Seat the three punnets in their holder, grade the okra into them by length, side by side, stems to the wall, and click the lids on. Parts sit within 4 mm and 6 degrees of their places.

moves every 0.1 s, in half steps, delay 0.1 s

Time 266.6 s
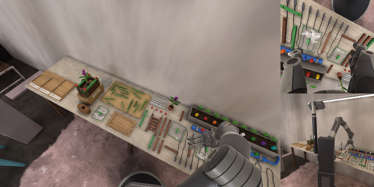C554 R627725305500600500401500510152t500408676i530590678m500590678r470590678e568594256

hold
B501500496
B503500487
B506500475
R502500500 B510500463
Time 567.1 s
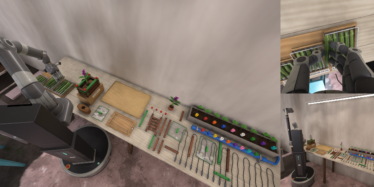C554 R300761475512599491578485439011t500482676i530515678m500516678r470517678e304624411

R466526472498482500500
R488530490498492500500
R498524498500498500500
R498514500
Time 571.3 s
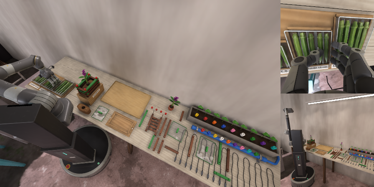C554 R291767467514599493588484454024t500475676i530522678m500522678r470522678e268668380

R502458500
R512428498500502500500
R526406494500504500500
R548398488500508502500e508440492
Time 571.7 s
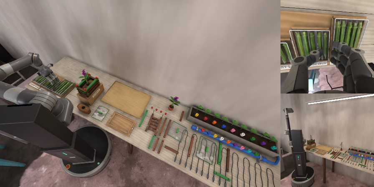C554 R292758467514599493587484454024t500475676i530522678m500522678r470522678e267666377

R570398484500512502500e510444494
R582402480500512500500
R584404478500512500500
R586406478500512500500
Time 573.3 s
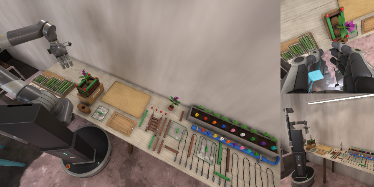C554 R370678443505600493562491422024t500475676i530522678m500522678r470522678e291620388

R608470436502518500500
R608486430502520500500
R606500426502520498500
R602516424500518498500
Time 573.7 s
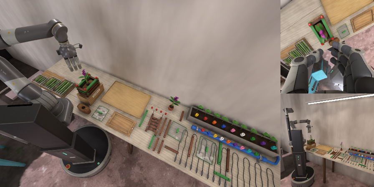C554 R391672430503600494551493415024t500475676i530522678m500522678r470522678e299616396

R598528422500518498500
R592540420502520498500
R588552418502518498500
R582562420500516498500e580494552
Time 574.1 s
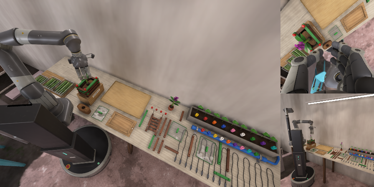C554 R412678413501600495538495408024t500475676i530522678m500522678r470522678e313612407

R576570422500516498500e586496548
R570576422502516498500e592494540
R564580422500514498500e598492532
R558580426500514496500
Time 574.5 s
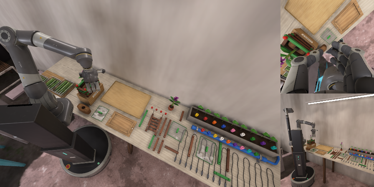C554 R429693396499600497527497404024t500475676i530522678m500522678r470522678e334609417

R552580432500512496500e596484504
R546578438500512496500
R542574442500510496500
R540574446500510498500
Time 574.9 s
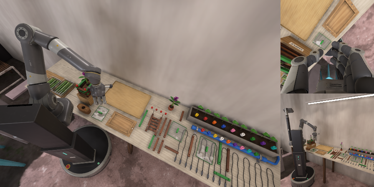C554 R442712378499600498516498401024t500475676i530522678m500522678r470522678e363605418

R538574446500510498500
R540574444500510498500e604536516
R540576442500510498500e614574540
R544584438500510498500e622582528
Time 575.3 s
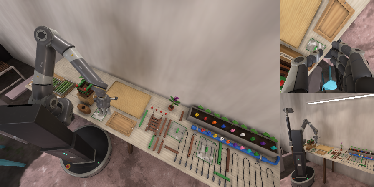C554 R451729366499600499509499400024t500475676i530522678m500522678r470522678e388613422

R546586436500510498500
R542582436502510498500e610540466
R534568448502510496500
R524548464
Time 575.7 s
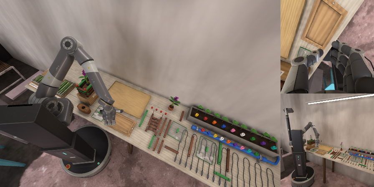C554 R460747352499600500501500400024t500475676i530522678m500522678r470522678e412624417

R514528480500504498500
hold
R502502500
hold
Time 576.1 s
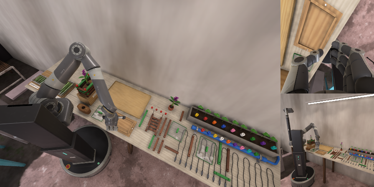C554 R463752349500600500499500400024t500475676i530522678m500522678r470522678e417627415

hold
B500500502
B500500510
B500500524
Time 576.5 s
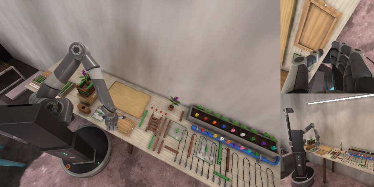C554 R463752349500600500499500400024t500475676i530522678m500522678r470522678e416627416

B500500537
B500500548
R500500502 B500500557
B500500564
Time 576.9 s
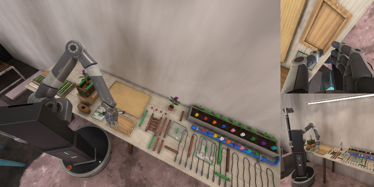C554 R461752362500600500511500401024t500475676i530522678m500522678r470522678e404627423

B500500570
R498500500500498500500 B500500573
B500500574
B500500572
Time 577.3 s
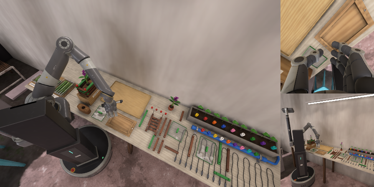C554 R454752383500600500533500406024t500475676i530522678m500522678r470522678e385627430

B500500569
B500500563
B500500554
B500500544
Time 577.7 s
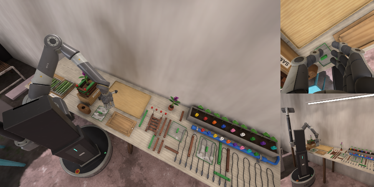C554 R443752400500600500552500415024t500475676i530522678m500522678r470522678e367627433

B500500533
R502500498 B500500521
hold
R502500500500502500500 B496500501
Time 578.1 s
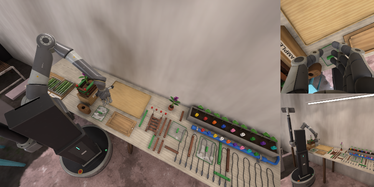C554 R437752407500600500559500419024t500475676i530522678m500522678r470522678e360627433

B490500499
B482500500
B475500500
B468500500
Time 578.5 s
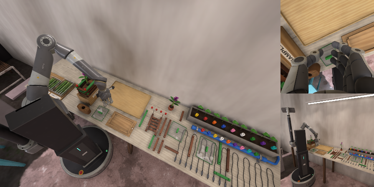C554 R441752403500600500559500419024t500475676i530522678m500522678r470522678e365627427

B462500499
B456500500
B450500500
B445500500
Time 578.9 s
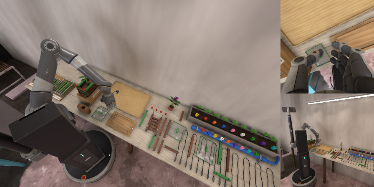C554 R453752390500600500559500419024t500475676i530522678m500522678r470522678e378627413

B441500500
B437500500
B434500500
B432500500
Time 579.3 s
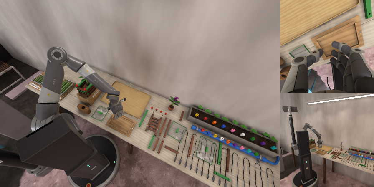C554 R472752370500600500559500419024t500475676i530522678m500522678r470522678e397627393

B430500500
B430500500
B430500500
B430500500
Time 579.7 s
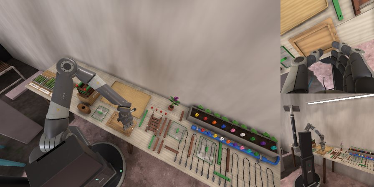C554 R490752350500600500559500419024t500475676i530522678m500522678r470522678e413627376

B432500500
B435500500
B438500500
B441500501
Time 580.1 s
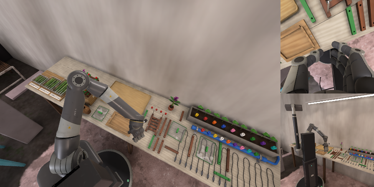C554 R511752328500600500559500419024t500475676i530522678m500522678r470522678e433627354

B446500501
B451500500
B457500500
B463500500
